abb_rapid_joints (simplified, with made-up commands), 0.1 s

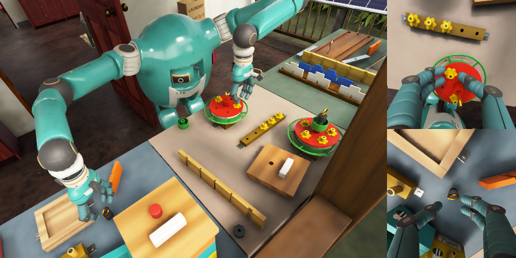R joints 107 84 -75 64 99 -91 -134, 584 -489 72, 3 0 -100, -76 65 -2, 34, tips 0 -26 146, 12 25 146, -12 25 146. L joints 138 61 -90 111 -66 84 5, 441 87 126, -1 0 -100, 31 -95 -1, 23, tips 0 21 146, 12 -19 147, -12 -19 147. Torso joints 376. Base. Camera 996 -331 654, -67 25 -70, 44 89 -10
T_ROB_R: MoveAbsJ [106.7,83.7,-74.8,64.4,99.1,-91.2,-133.8], v10, fine, tool0;
T_ROB_R: g_MoveTo 34.0;
T_ROB_R: Set_thumb [0.0,-26.1,145.5];
T_ROB_R: Set_index [11.5,25.1,146.3];
T_ROB_R: Set_middle [-11.5,24.9,146.4];
T_ROB_L: MoveAbsJ [138.3,60.9,-90.1,111.0,-65.6,83.7,4.6], v10, fine, tool0;
T_ROB_L: g_MoveTo 23.0;
T_ROB_L: Set_thumb [0.0,20.6,145.6];
T_ROB_L: Set_index [11.5,-19.5,146.6];
T_ROB_L: Set_middle [-11.5,-19.4,146.6];
Set_torso [376.1];
Set_base [0.0,0.0,0.0];

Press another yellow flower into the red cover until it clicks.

T_ROB_R: g_MoveTo 34.3;
T_ROB_R: Set_thumb [0.0,-26.1,145.6];
T_ROB_R: Set_index [11.5,25.4,146.4];
T_ROB_R: Set_middle [-11.5,25.2,146.4];
T_ROB_L: MoveAbsJ [137.4,61.4,-91.7,108.4,-66.5,83.2,10.5], v150, fine, tool0;
T_ROB_L: g_MoveTo 22.8;
T_ROB_L: Set_thumb [0.0,20.9,145.3];
T_ROB_L: Set_index [11.5,-19.2,146.7];
T_ROB_L: Set_middle [-11.5,-19.7,146.7];
